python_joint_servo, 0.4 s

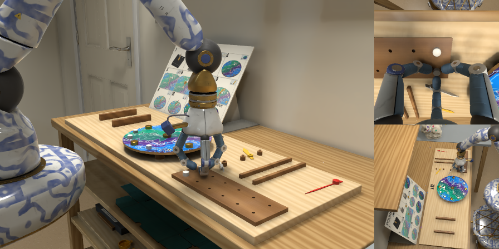R joints 20 27 -8 116 6 38 -92, 425 -182 26, -1 1 -100, 50 87 0, 21, tips 0 -18 132, 16 9 133, -16 9 132. Torso joints 490. Base. Camera -52 -783 355, 57 78 -28, 81 -59 -1
arm.servo_j([0.354, 0.477, -0.131, 2.017, 0.099, 0.665, -1.601])
arm.gripper.move(0.021)
arm.move_thumb(0.000, -0.018, 0.132)
arm.move_index(0.016, 0.009, 0.133)
arm.move_middle(-0.016, 0.009, 0.132)
torso.move(0.490)
base.move(0.000, 0.000, 0.000)

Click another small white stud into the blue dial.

arm.servo_j([0.353, 0.475, -0.131, 2.021, 0.099, 0.662, -1.600])
arm.gripper.move(0.006)
arm.move_thumb(0.000, -0.011, 0.132)
arm.move_index(0.008, 0.005, 0.133)
arm.move_middle(-0.009, 0.005, 0.133)
